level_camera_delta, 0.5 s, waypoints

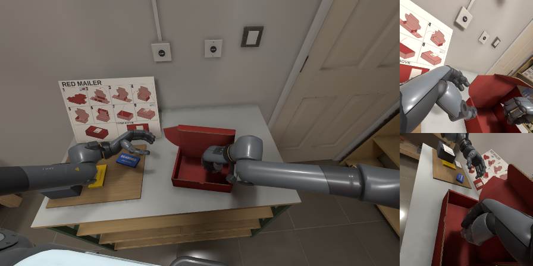R 46 609 332, 1 100 -1, -83 1 56, 1, tips 17 40 122, 24 56 123, 6 58 124, -14 58 121. L -199 556 408, 94 34 -10, -11 0 -99, 52, tips 17 -13 123, 27 -81 125, 6 -81 125, -16 -81 121. Base. Head 9 50. Camera 1515, 0 76 64, 100 0 0

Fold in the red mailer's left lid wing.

R498572513500500500502t500497501i500501501m500500500r500500500 L524506610499500500501t500500500i500500500m500500500r500500500 B500500500 E500500
